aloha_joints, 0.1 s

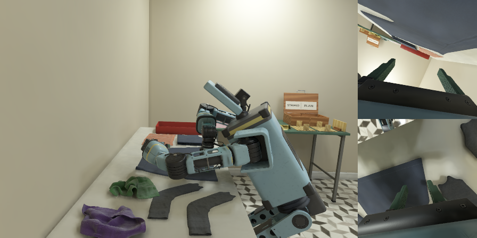R joints 139 -4 -96 111 -77 78 -79, 303 90 69, -1 -1 -100, -22 98 -1, 50. L joints 109 29 -77 77 -42 42 -55, 634 -7 121, 11 -95 -29, 97 17 -19, 110. Torso joints 313. Base. Camera 19 1419 597, 32 -93 -19, -94 -33 3
[1.897, 0.511, -1.351, 1.336, -0.738, 0.737, -0.958, 1.00, 2.435, -0.076, -1.674, 1.940, -1.338, 1.360, -1.387, 0.46, 0.313, 0.000, 0.000, 0.000]

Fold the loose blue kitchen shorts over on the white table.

[1.986, 0.440, -1.440, 1.262, -0.928, 0.891, -1.161, 1.00, 2.435, -0.076, -1.674, 1.940, -1.338, 1.360, -1.386, 0.46, 0.313, 0.000, 0.000, 0.000]
